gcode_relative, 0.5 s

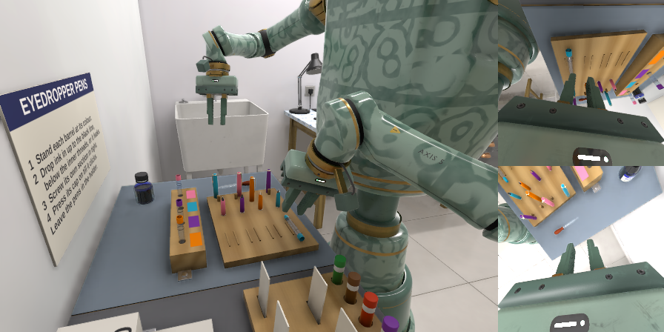R 352 -270 183, 9 24 -97, 94 -35 0, 24. L 252 69 86, 17 -42 -89, 95 -17 27, 21. Base. Camera 451 496 367, -23 -89 -39, -97 25 0

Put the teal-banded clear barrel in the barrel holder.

T2 G91 G1 X-10.9 Y9.7 Z-22.1 A-0.6 B13.3 C9.6 S20.8
